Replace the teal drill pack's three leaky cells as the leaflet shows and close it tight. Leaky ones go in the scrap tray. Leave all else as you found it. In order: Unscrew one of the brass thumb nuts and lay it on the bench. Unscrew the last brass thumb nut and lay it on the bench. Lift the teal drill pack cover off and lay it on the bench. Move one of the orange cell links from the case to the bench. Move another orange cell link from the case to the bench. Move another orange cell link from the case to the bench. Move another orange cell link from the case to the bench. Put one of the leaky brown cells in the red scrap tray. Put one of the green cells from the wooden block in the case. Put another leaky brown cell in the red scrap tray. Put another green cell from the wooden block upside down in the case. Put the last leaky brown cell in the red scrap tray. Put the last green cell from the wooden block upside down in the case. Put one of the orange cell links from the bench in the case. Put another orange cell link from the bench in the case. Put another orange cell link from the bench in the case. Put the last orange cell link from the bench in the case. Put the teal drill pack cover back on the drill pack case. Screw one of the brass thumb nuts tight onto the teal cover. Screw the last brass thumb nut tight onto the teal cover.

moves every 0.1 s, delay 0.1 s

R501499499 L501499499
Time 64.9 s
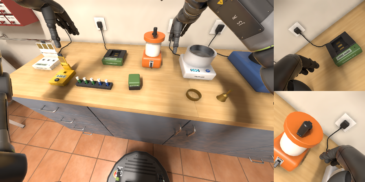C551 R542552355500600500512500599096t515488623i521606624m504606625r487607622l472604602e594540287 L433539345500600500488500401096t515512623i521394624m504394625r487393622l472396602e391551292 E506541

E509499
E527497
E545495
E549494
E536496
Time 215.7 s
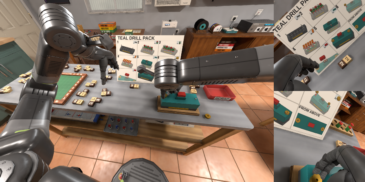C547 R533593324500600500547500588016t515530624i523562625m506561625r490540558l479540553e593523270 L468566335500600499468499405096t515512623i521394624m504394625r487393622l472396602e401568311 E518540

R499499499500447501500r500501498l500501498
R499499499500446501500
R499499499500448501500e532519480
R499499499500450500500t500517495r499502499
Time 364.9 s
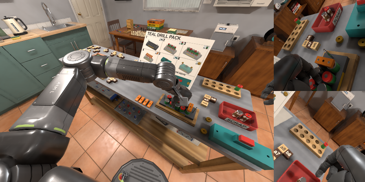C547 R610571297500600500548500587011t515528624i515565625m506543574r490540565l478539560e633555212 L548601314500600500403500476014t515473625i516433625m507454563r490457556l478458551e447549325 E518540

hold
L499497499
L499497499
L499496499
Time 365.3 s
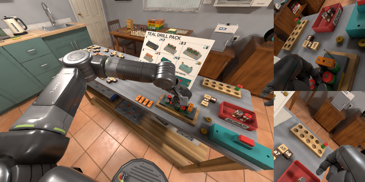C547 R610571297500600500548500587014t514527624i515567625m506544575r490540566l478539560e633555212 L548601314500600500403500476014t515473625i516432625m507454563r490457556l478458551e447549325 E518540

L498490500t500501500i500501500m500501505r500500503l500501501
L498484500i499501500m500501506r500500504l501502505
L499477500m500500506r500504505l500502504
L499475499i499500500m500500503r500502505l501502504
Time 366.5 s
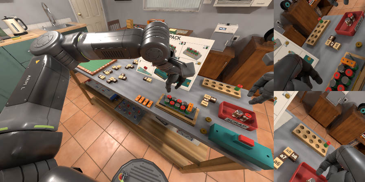C547 R600573300499600501559500581014t514527624i515567625m506544575r490540566l478539560e632554221 L534573318500600500410500456014t515473625i515433625m506456573r490460565l479461559e436534322 E518540

R456513515500521499500e481480553 L441486514500479500500m500501501
R458513514500522499500e478475550 L441489514500478500500
R458514513500521500500e474476549 L440491514500478501500m500500501
R459516513500522501500e469475548 L439494514499478501500
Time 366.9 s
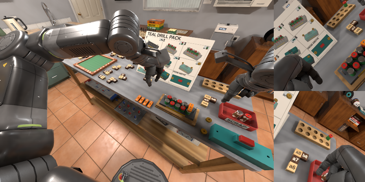C547 R585578306500600501579499562014t514527624i515567625m506544575r490540566l478539560e626549240 L513568324501600500426501433014t515473625i515433625m506457574r490460566l479461559e418532317 E518540

R459516514500521500500e465477547 L440496514499479501500
R458516515500521500500e460478546 L440497514500479501500
R459516514500519500500e458480542 L441497514500480501500
R462514512500516500500e460479534 L442497514500482501500
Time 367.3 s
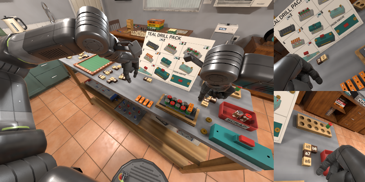C547 R569585312500600500592500538014t514527624i515567625m506544575r490540566l478539560e614540258 L490567329500600500447500415014t515473625i515433625m506456574r490460566l479461559e401534308 E518540

R471511509500512500500e467481524 L448497512500485501500
R479507507500508501500e476483516 L456497510500488501500
R489503503e487489506 L468497507500492500500
L478497504500495500500
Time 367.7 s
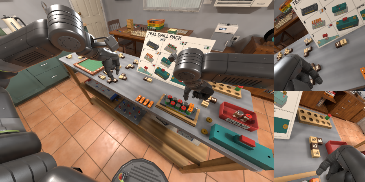C547 R559589316500600500597500524014t514527624i515567625m506544575r490540566l478539560e601532269 L470566335501600499465500406014t515473625i515433625m506456574r490460566l479461559e387539297 E518540

L488497502
L496498500501499501500
hold
hold
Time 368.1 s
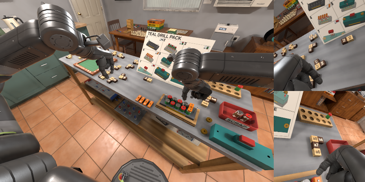C547 R558589316500600500597500524014t514527624i515567625m506544575r490540566l478539560e600532269 L467566336500600500467500406014t515473625i515433625m506456574r490460566l479461559e385541295 E518540

hold
hold
hold
R502499498 L502498498
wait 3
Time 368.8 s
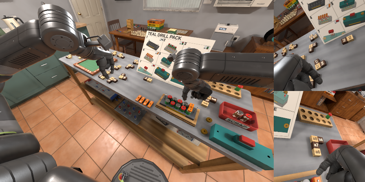C547 R559589316500600500597500524014t514527624i515567625m506544575r490540566l478539560e600532269 L467566336500600500467500405014t515473625i515433625m506456574r490460566l479461559e385540296 E518540

R501499499 L501499499
hold
R501502499
R501507499e498500501
R500512499e497497501
R500515499e493491501
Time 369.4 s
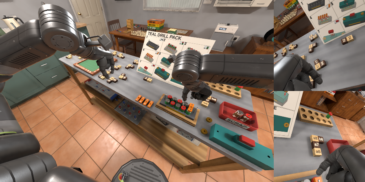C547 R559591316500600500597500524014t514527624i515567625m506544575r490540566l478539560e600531269 L467566336500600500467500405014t515473625i515433625m506456574r490460566l479461559e385540296 E518540

R500516499e494492501
R501517498e493491501
R501516499e493491501
R501514499e492492502
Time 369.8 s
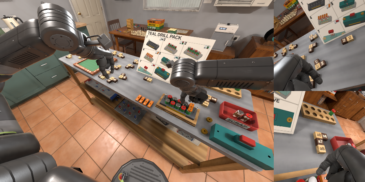C547 R559597316500600500597500524014t514527624i515567625m506544575r490540566l478539560e599529269 L467565336500600500467500405014t515473625i515433625m506456574r490460566l479461559e385540296 E518540

R500510499e495497502
R500504499
hold
R501499499
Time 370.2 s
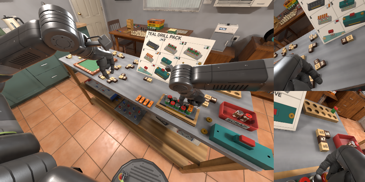C547 R559601316500600500597500524014t514527624i515567625m506544575r490540566l478539560e597527270 L467566336500600500467500405014t515473625i515433625m506456574r490460566l479461559e385540296 E518540

hold
hold
Rt501501500i500499500
Rt501504500i500496500
hold
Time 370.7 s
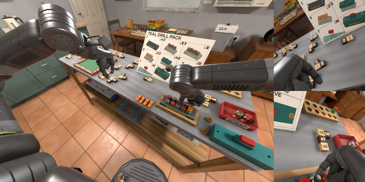C547 R559601316500600500597500524012t515528624i515566625m506544574r490540566l478539560e597527270 L467565336500600500467500405014t515473625i515433625m506456574r490460566l479461559e385540296 E518540

Ri500496500
Rt500501500i500498499
Rt500506499i501493498m500500498r500500499l501500499
Rt501512497i502487496m500500497r500500497l501500497
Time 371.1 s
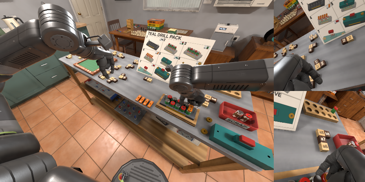C547 R559601316500600500597500524009t515529624i515564625m506544574r490540566l479539560e597527270 L467565336500600500467500405014t515473625i515433625m506456574r490460566l479461559e385540296 E518540

Rt501515496i502486496m500500497
Ri502486496m500500497r500500497l501500497
Rt501515496m500500497r500500497l501500497
R501496499t501515495m500500497
